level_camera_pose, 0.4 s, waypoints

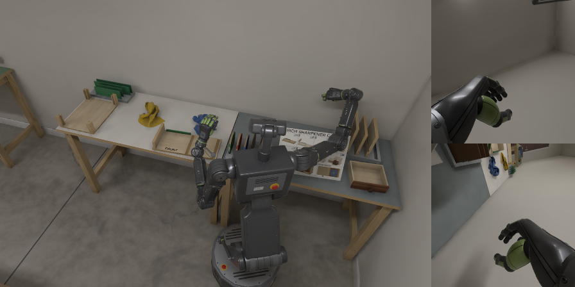R 752 1161 1548, 20 71 67, -96 0 28, 32, tips 15 24 124, 24 70 125, 6 70 125, -10 40 66, -22 39 60. L 15 1153 1323, 57 -25 78, 13 97 22, 28, tips 15 -25 124, 22 -69 125, 4 -69 125, -13 -69 122, -28 -71 110. Base. Camera 1528, 1 71 70, 100 -1 0
R688790637520571567404500528032t500500500i500500500m500500500r500500500l500500500 L504788581557475578513597522028t500500500i500500500m500500500r500500500l500500500 B500500500

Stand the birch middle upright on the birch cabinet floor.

R688790637520571567404500528031i500499500m500499500 L504788580557475578513597522028t500501500 B476419461
